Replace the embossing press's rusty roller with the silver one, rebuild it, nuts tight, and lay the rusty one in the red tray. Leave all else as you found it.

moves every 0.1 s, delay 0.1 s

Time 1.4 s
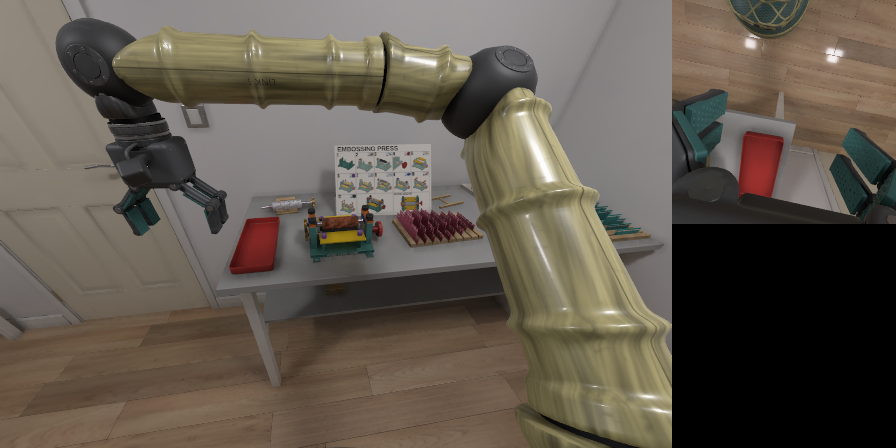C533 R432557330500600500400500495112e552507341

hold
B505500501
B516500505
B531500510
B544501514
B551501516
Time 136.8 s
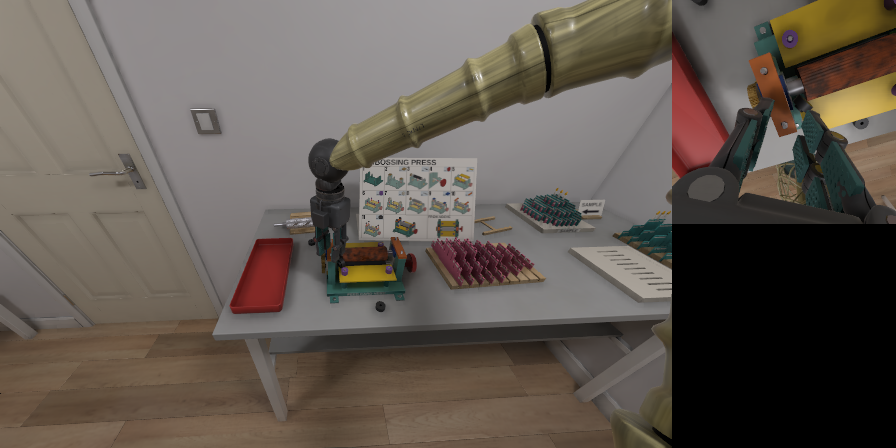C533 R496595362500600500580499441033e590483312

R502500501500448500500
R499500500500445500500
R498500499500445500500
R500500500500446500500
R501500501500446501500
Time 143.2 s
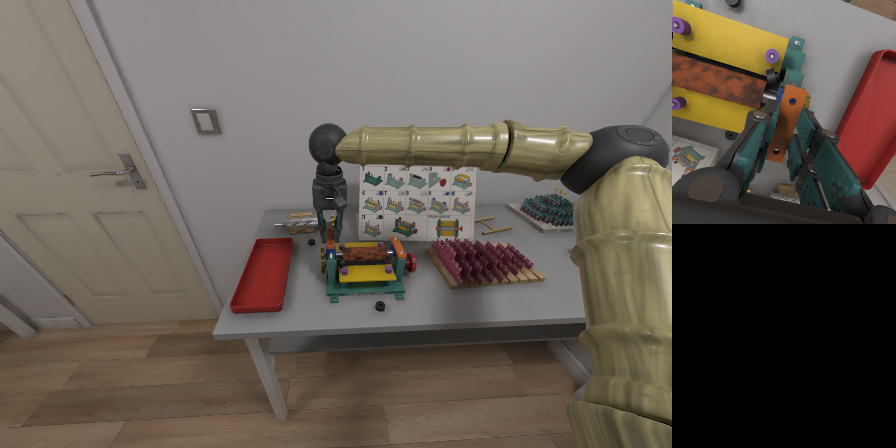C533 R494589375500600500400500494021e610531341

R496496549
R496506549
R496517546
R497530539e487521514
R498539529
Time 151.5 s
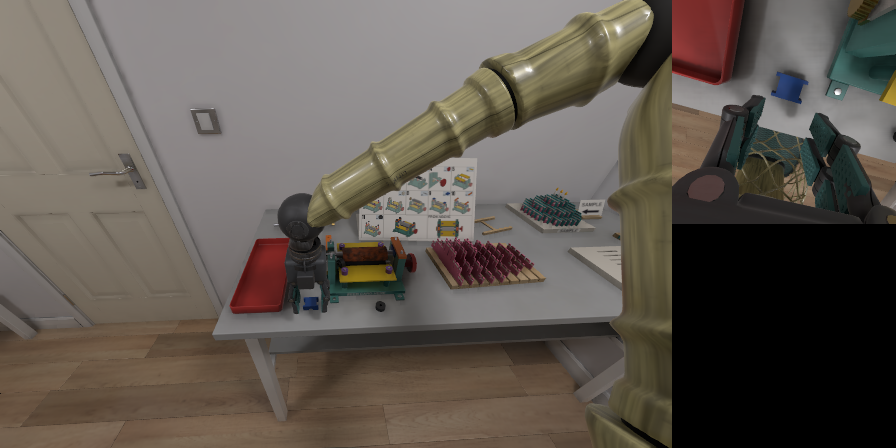C533 R484609335500600500600500506051e584489321

R522453514
R530460519
R537468523
R542478526
R546486528
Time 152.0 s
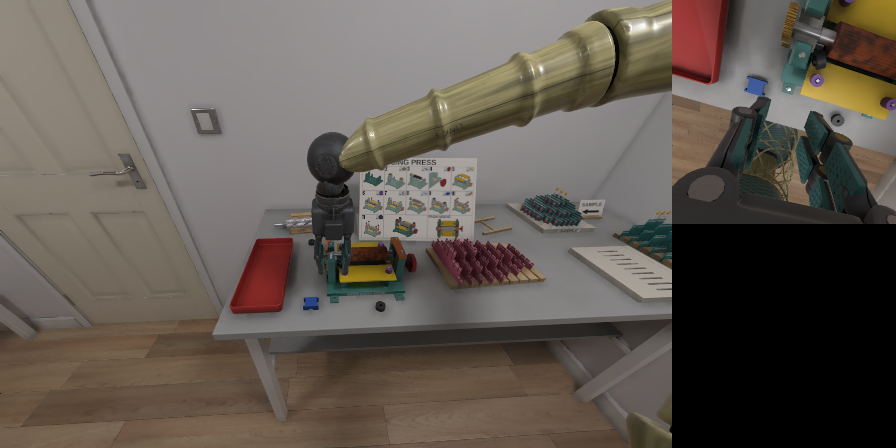C533 R502586346500600499600500506040e610490309

R547494529
R548499530
R548502531501500499500
R547504530
R546507529
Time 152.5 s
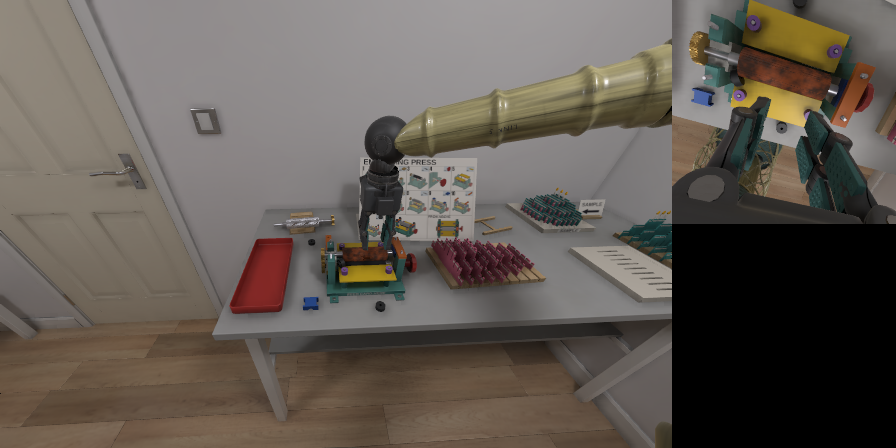C533 R525585361500600499600500506040e626498304

R543511526
R531516519
R518518512
R506512505
R501504501e502504502
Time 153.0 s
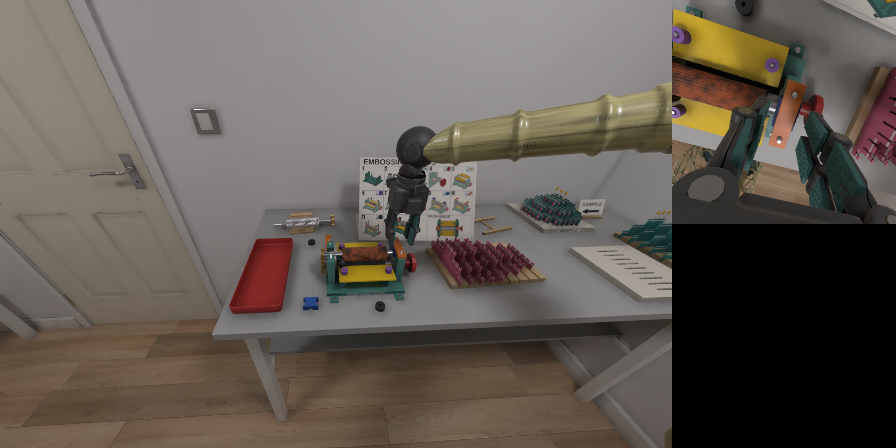C533 R542592372500600499600500506041e637507303

hold
hold
R500504500
R500507500
R501510500
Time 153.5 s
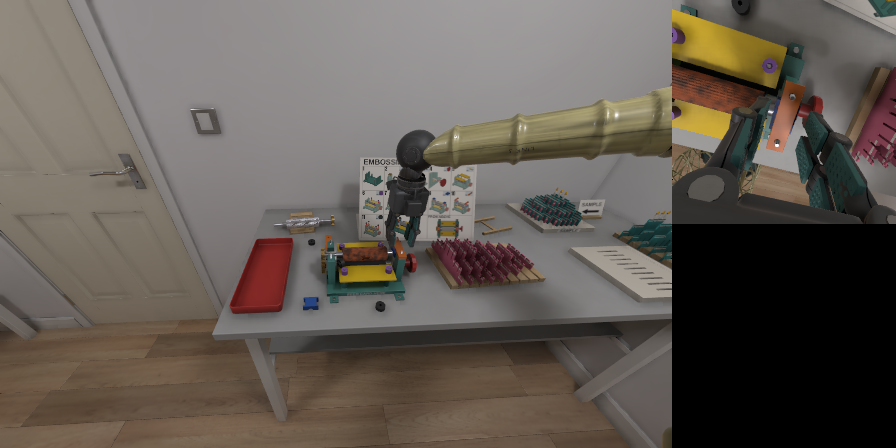C533 R542594372501600500600499506040e637509304

R500510500
R499508500
R499504500
hold
R500500500
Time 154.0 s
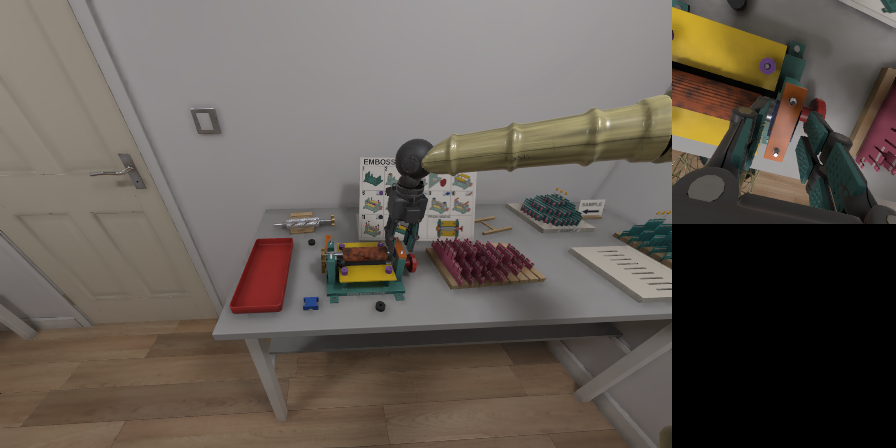C533 R542598372500600500600500506041e637509304

R500500500500500500476
hold
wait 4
R499500500500500500494
hold
hold
